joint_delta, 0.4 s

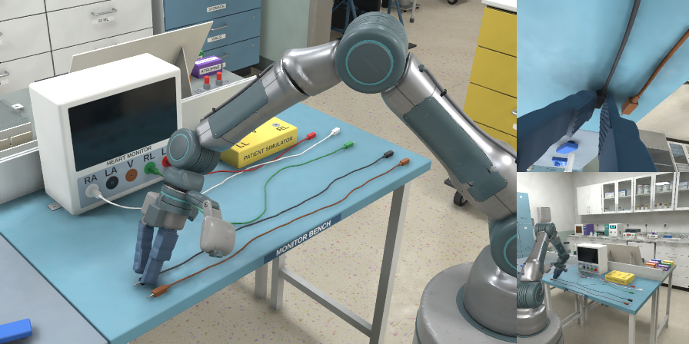R joints -49 40 92 45 43 -90, 371 566 18, -22 47 -85, -95 -29 8, 10. Torso joints 49. Base. Camera -559 832 805, 76 -40 -50, -45 -89 3

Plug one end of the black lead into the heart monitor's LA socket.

R495459514474479593490 B500500500
